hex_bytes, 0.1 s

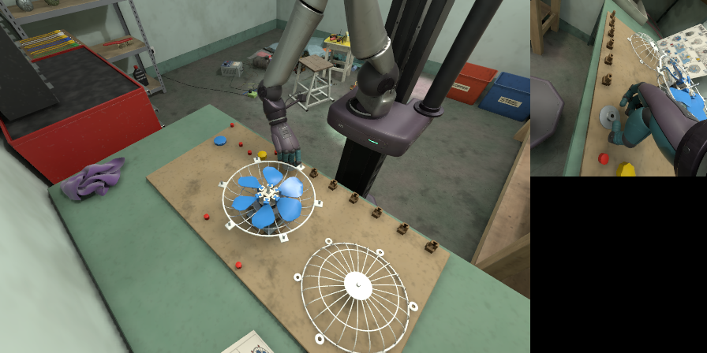R 64 586 576, 0 100 0, 43 0 -90, 18, tips 16 24 106, 17 71 107, 6 44 74, -10 40 66, -22 38 60. Base. Camera 626, -2 76 65, 100 3 0

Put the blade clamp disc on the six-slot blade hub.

8087FD847800800800CF8800800800800800800800800800800800800800800800800800800
